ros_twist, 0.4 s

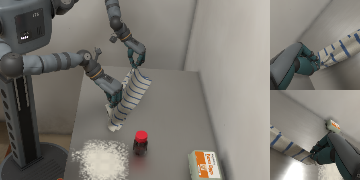R 486 120 113, 7 4 -100, 87 49 8, 0, tips 14 38 125, 21 50 125, 4 47 126, -12 47 121, -27 49 109. L 325 411 78, 2 2 -100, -87 -48 -3, 0, tips 15 -36 125, 22 -49 125, 4 -49 125, -12 -47 122, -28 -49 109. Camera 1247 -625 1010, -52 59 -61, 71 70 8

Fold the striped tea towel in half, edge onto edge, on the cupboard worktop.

right_twist: {linear: {x: 0.000, y: -0.001, z: 0.000}, angular: {x: -0.03, y: 0.04, z: -0.07}}
right_gripper: {position: 0.000}
right_thumb: {thumb_x: 0.000, thumb_y: 0.000, thumb_z: 0.000}
right_index: {index_x: 0.000, index_y: 0.000, index_z: 0.000}
right_middle: {middle_x: 0.000, middle_y: 0.000, middle_z: 0.000}
right_ring: {ring_x: 0.000, ring_y: 0.000, ring_z: 0.000}
right_little: {little_x: 0.000, little_y: 0.000, little_z: 0.000}
left_twist: {linear: {x: 0.014, y: 0.011, z: 0.025}, angular: {x: 0.24, y: -0.46, z: -0.06}}
left_gripper: {position: 0.000}
left_thumb: {thumb_x: 0.000, thumb_y: 0.000, thumb_z: 0.000}
left_index: {index_x: 0.000, index_y: 0.000, index_z: 0.000}
left_middle: {middle_x: 0.000, middle_y: 0.000, middle_z: 0.000}
left_ring: {ring_x: 0.000, ring_y: 0.000, ring_z: 0.000}
left_little: {little_x: 0.000, little_y: 0.000, little_z: 0.000}
